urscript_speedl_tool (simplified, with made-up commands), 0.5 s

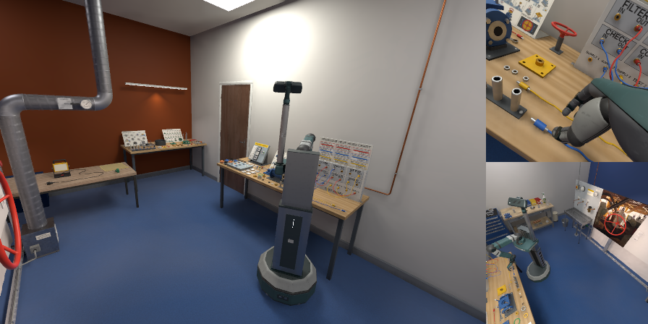R 653 833 1983, -19 96 20, 72 0 70, 14, tips 15 27 124, 15 67 125, 7 44 74. Base. Camera 1711, 2 28 96, 100 -5 0

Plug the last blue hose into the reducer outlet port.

speedl(in_tool([0.019, -0.004, 0.080, 0.04, 0.08, -0.01]), a=5)
rq_move(219)
set_thumb([0.000, 0.000, 0.000])
set_index([0.000, 0.000, 0.000])
set_middle([0.000, 0.000, 0.000])
set_base([0.000, 0.000, 0.000])
